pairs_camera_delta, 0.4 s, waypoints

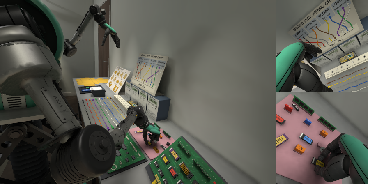R 62 269 684, -8 95 30, 90 -6 43, 4, tips 15 32 124, 16 59 126, 7 43 73, -10 40 65, -21 39 59. L -188 -327 872, -9 95 31, -82 10 -56, 96, tips 15 12 123, 21 -106 124, 4 -106 125, -13 -107 122, -28 -104 102. Base. Camera 478, 9 -95 -31

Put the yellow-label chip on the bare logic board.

R: position x=-1 y=-1 z=-1 rotation rx=-0.3 ry=-0.1 rz=+0.3 grip=-3 thumb thumb_x=+0 thumb_y=+1 thumb_z=+0 index index_x=+1 index_y=-3 index_z=-1 middle middle_x=+0 middle_y=+0 middle_z=+0 ring ring_x=+0 ring_y=+0 ring_z=-1 little little_x=+0 little_y=+0 little_z=+0 | L: position x=+0 y=+0 z=+0
